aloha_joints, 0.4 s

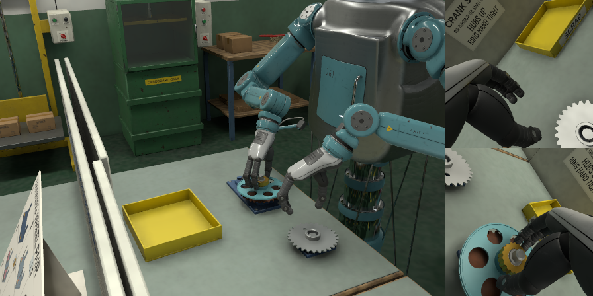R joints 47 20 -77 111 17 -76 53, 393 22 75, -1 1 -100, 86 51 0, 52, tips 15 13 124, 21 80 125, 4 80 126. L joints 14 57 -19 127 42 -69 27, 424 283 143, 0 0 -100, -97 26 0, 52, tips 15 -13 124, 21 -80 126, 4 -81 125. Torso joints 358. Base. Camera 880 951 624, -34 -85 -39, -92 39 -3
[0.240, 0.994, -0.330, 2.212, 0.738, -1.212, 0.475, 0.55, 0.015, -0.013, 0.124, 0.021, -0.080, 0.126, 0.004, -0.081, 0.125, 0.821, 0.351, -1.340, 1.942, 0.302, -1.324, 0.919, 0.54, 0.015, 0.013, 0.124, 0.021, 0.080, 0.125, 0.004, 0.080, 0.126, 0.358, 0.000, 0.000, 0.000]

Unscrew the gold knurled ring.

[0.239, 0.992, -0.332, 2.209, 0.736, -1.211, 0.474, 0.55, 0.015, -0.013, 0.124, 0.021, -0.081, 0.126, 0.004, -0.081, 0.125, 0.683, 0.036, -1.260, 1.752, -0.076, -1.904, 1.517, 0.38, 0.015, 0.020, 0.124, 0.021, 0.074, 0.125, 0.004, 0.075, 0.126, 0.359, 0.000, 0.000, 0.000]
